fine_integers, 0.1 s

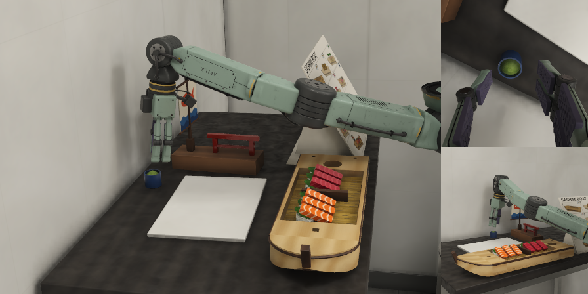R 910 135 94, 13 7 -99, -52 85 -1, 58. Base. Camera 377 1584 652, 23 -91 -34, -97 -23 -5
90994,13533,9445,-8115,28816,409,5833,0,0,0

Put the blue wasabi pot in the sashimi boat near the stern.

92734,13670,7537,-7545,28761,640,5833,-1,0,1
